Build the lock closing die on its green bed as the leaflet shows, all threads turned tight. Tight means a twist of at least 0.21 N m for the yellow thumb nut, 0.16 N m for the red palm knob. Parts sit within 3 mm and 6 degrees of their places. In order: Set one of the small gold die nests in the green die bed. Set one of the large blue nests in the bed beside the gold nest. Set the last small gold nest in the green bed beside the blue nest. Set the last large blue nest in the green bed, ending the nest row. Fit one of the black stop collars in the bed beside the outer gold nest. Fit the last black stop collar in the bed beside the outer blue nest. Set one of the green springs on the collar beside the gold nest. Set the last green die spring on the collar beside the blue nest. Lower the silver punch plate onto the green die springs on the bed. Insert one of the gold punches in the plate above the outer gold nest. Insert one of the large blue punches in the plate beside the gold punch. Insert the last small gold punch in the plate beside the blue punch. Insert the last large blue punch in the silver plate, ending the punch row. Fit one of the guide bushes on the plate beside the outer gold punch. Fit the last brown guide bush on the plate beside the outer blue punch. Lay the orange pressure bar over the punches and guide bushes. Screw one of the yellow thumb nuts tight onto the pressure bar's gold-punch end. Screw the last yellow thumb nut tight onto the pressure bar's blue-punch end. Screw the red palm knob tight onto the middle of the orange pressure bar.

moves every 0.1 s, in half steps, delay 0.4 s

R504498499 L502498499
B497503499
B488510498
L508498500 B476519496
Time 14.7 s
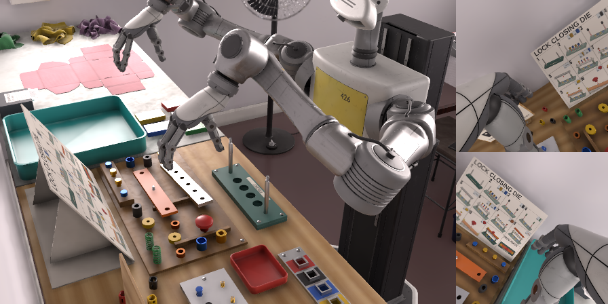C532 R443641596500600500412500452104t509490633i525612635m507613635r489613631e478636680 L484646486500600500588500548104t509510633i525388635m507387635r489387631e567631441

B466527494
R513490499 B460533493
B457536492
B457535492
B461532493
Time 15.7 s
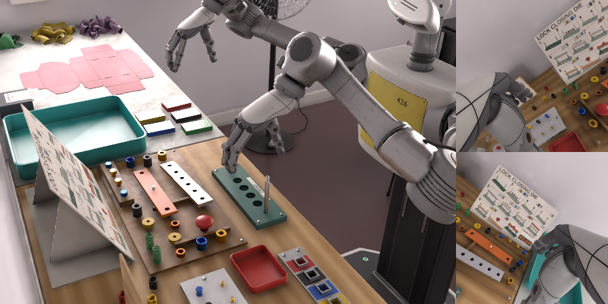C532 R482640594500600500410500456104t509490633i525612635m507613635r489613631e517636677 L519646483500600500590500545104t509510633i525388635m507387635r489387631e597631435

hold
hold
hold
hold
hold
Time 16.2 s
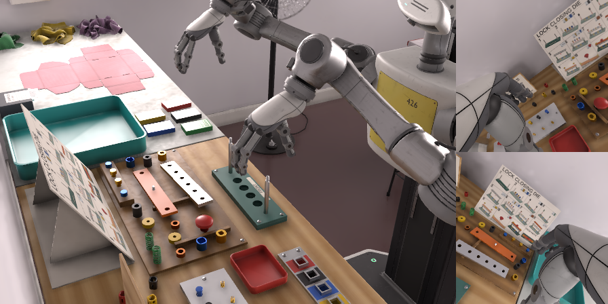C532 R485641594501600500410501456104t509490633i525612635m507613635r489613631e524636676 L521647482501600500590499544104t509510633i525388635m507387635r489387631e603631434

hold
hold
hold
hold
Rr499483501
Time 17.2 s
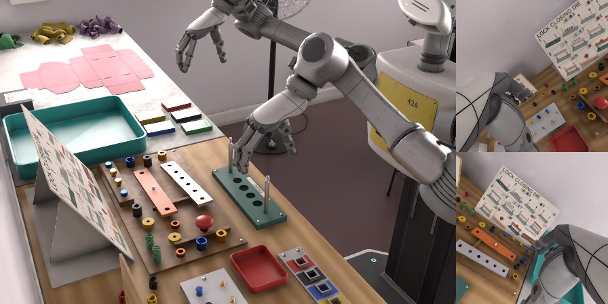C532 R486641594500600500410500456104t509490633i525612635m507613635r488610632e525636676 L522646482500600500590500544104t509510633i525388635m507387635r489387631e603631434

hold
R503478494t500503501i500499501m500499500 L517498487e522490490
R505466483t501506501i500495501m500495500 L536498474e549478479
R511494453t501509501i500492501m500492500 L555498460e565486472
R514532425500498500500t502510500i500491500m500490500 L565498449e574500467
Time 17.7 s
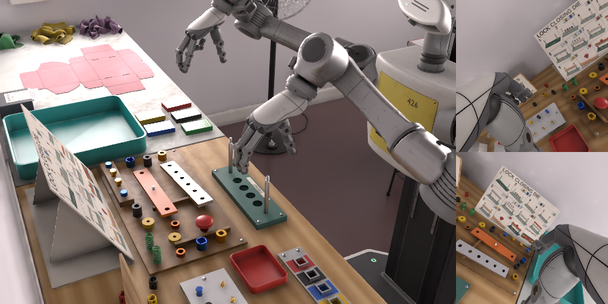C532 R486641594500600500410500456104t509490633i526612635m507613635r489543573e525636676 L522646482500600500590500544104t509510633i525388635m507387635r489387631e603631434

R515550411t502509499m500490500 L566500444e579504469
R514556409500498500500t501509500m500489500 L568498444
R516556409t501509500i500497499m500489500 L571498447
R517554412500498502500t502510500i500493499m500489500 L571498447
R517556412500496502500t502510500i500490500m500489500 L571498447
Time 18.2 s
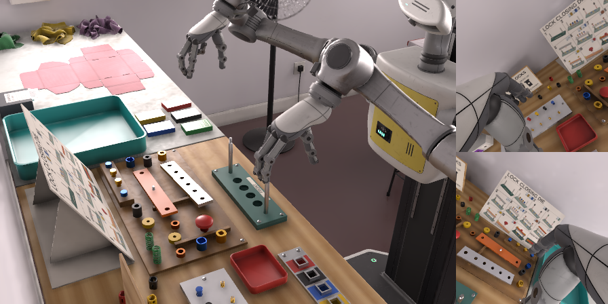C532 R488642582501600500410501456085t510501634i525601638m506603635r490543572e519636668 L534646473500600500590500544104t509510633i525388635m507387635r489387631e617628428

R515556411t502510500i500490500m500489500 L569498448
R513556411498498500500t501509500i500490500m500495500 L560498453
R513556411498498500500t500502500i500489500m500495500 L550498461e567502501
R515556413t500502500i500495500m500497500 L538498471
R515556413500498502500t500502500i500495500e489536420 L528498481
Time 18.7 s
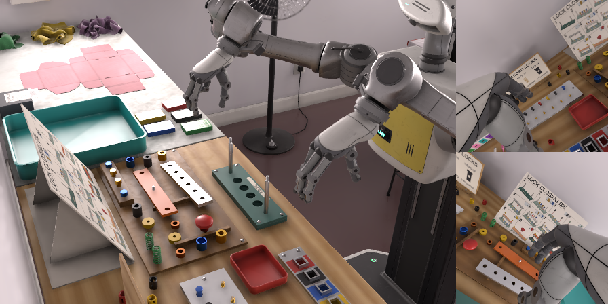C532 R491658557500600501411500454058t513515634i526592636m506586635r490543572e510642650 L553646458500600500590500544104t509510633i525388635m507387635r489387631e643628422

R513556413t500503500i500498500e491536419 L518496489
R513556413498498500500t501511498i500494499m500495498r500500497e496532424 L511496494
R513556413498496500500t500501500i500499500m500499500r499500500e503530421
R512558415e507536424 Le494506499
R514562419498498502500r500500501e510538427
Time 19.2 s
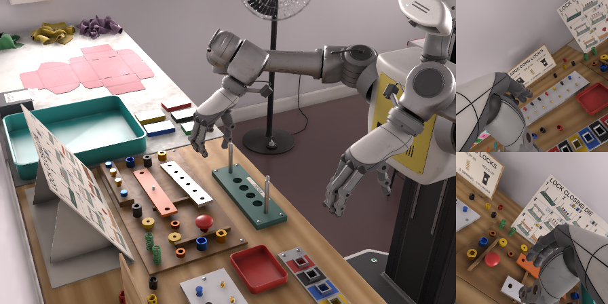C532 R495674532500600501412501452042t514522634i526580636m506579635r490543572e505650628 L564646448500600500590500544104t509510633i525388635m507387635r489387631e661628422

R512568427
R508568447
R504570468
R501554486
R501540496
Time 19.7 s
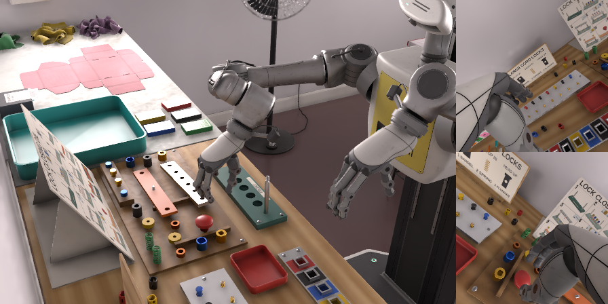C532 R498691507501600501413501450039t514523634i526579636m506578635r489543571e505659606 L565646447500600500590500544104t509510633i525388635m507387635r489387631e664627422

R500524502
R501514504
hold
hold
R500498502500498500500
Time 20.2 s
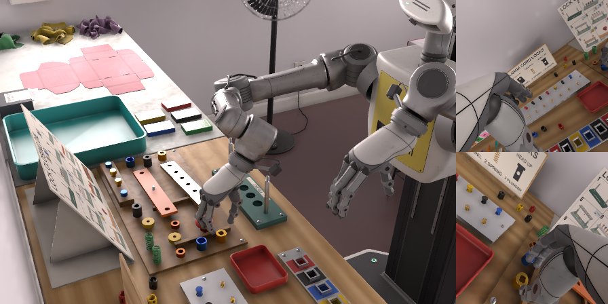C532 R499706500500600500413500450039t514523634i526579636m506578635r489543571e508667599 L565646448500600500590500544104t509510633i525388635m507387635r489387631e664626422

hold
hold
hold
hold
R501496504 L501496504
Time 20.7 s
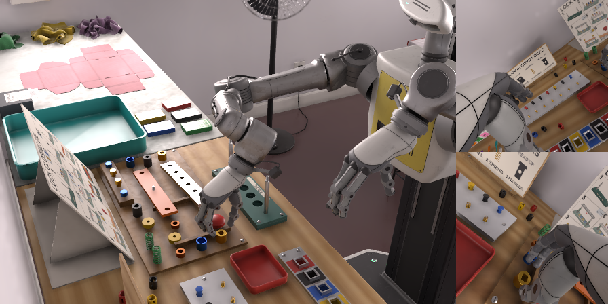C532 R499708500500600500414500450039t514523634i526579636m506578635r489543571e508668600 L565646448500600500590500544104t509510633i525388635m507387635r489387631e664626422

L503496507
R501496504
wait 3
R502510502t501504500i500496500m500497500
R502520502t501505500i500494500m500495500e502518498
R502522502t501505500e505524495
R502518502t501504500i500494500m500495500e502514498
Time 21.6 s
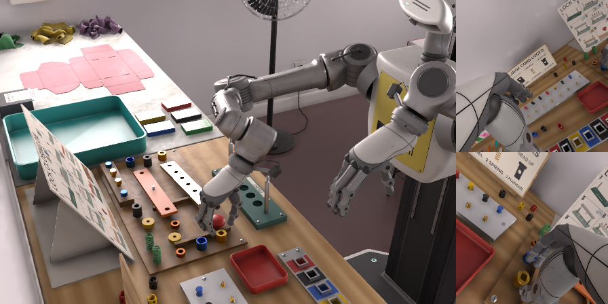C532 R499707501500600500414500449039t514523634i526579636m506578635r489543571e508668600 L565646448500600500590500544104t509510633i525388635m507387635r489387631e664626422

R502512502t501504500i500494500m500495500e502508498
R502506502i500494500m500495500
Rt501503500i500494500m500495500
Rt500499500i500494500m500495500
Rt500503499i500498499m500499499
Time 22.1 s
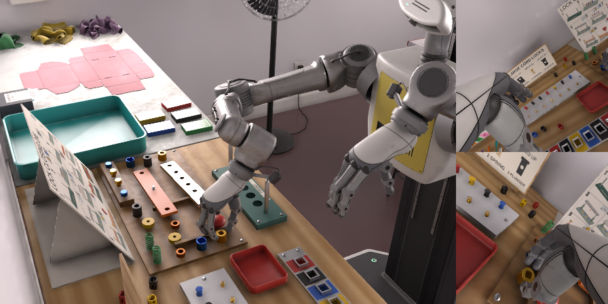C532 R499712501500600500414500450028t515528634i526572636m506573635r489543571e508671600 L565646448500600500590500544104t509510633i525388635m507387635r489387631e663627422

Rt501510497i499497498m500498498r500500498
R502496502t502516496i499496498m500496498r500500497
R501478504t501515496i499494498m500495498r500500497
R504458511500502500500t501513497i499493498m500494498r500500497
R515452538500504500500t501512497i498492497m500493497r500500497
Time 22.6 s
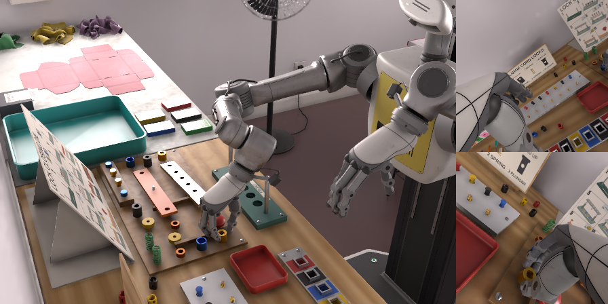C532 R499713501500600500414500449021t515529634i526565636m506567636r489543571e508672600 L565646448500600500590500544104t509510633i525388635m507387635r489387631e664626422

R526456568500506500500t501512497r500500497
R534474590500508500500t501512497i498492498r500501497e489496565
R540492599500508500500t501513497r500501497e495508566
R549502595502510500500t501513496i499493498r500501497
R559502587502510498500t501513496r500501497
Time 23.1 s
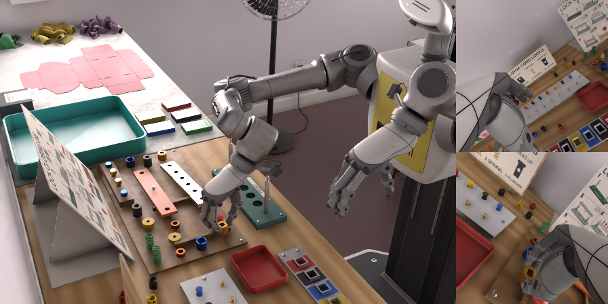C532 R500708502500600500413500450018t516533634i526567635m506568635r489543567e507668602 L565646448500600500590500544104t509510633i525388635m507387635r489387631e664626422

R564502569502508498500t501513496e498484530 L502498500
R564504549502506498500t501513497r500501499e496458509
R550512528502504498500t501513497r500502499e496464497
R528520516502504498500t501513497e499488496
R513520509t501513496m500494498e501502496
